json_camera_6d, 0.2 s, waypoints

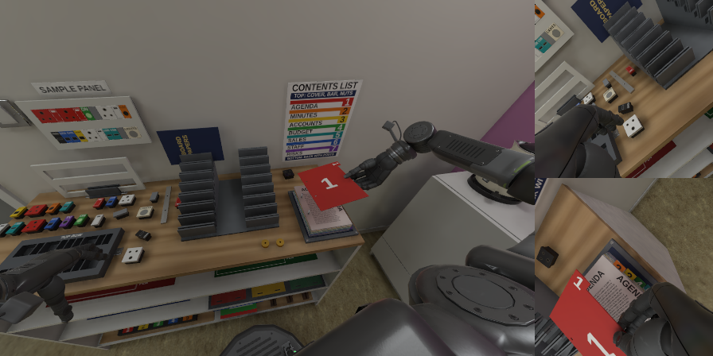R 271 -4 604, -95 31 6, 24 58 78, 0, tips 16 43 123, 19 55 125, 4 52 124, -12 48 121, -28 52 109. L -396 230 391, -1 74 67, 8 67 -74, 96, tips 15 12 123, 21 -106 124, 4 -106 125, -13 -107 122, -28 -104 102. Base. Camera 579, 1 -74 -67
{"right": {"position": [0.271, -0.004, 0.604], "rotation": [-0.207, -0.754, 0.624, 0.241, 0.579, 0.779], "gripper": 0.000, "thumb": [0.016, 0.043, 0.123], "index": [0.019, 0.055, 0.125], "middle": [0.004, 0.052, 0.124], "ring": [-0.012, 0.048, 0.121], "little": [-0.028, 0.052, 0.109]}, "left": {"position": [-0.396, 0.230, 0.391], "rotation": [0.997, -0.046, 0.060, 0.075, 0.671, -0.738], "gripper": 0.096, "thumb": [0.015, 0.012, 0.123], "index": [0.021, -0.106, 0.124], "middle": [0.004, -0.106, 0.125], "ring": [-0.013, -0.107, 0.122], "little": [-0.028, -0.104, 0.102]}, "base": [0.000, 0.000, 0.000]}

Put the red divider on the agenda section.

{"right": {"position": [0.269, 0.006, 0.612], "rotation": [-0.207, -0.770, 0.604, 0.244, 0.557, 0.794], "gripper": 0.000, "thumb": [0.018, 0.076, 0.104], "index": [0.019, 0.033, 0.114], "middle": [0.005, 0.045, 0.120], "ring": [-0.011, 0.047, 0.120], "little": [-0.028, 0.052, 0.109]}, "left": {"position": [-0.396, 0.230, 0.390], "rotation": [0.997, -0.046, 0.060, 0.075, 0.670, -0.738], "gripper": 0.096, "thumb": [0.015, 0.012, 0.123], "index": [0.021, -0.106, 0.124], "middle": [0.004, -0.106, 0.125], "ring": [-0.013, -0.107, 0.122], "little": [-0.028, -0.104, 0.102]}, "base": [0.000, 0.000, 0.000]}
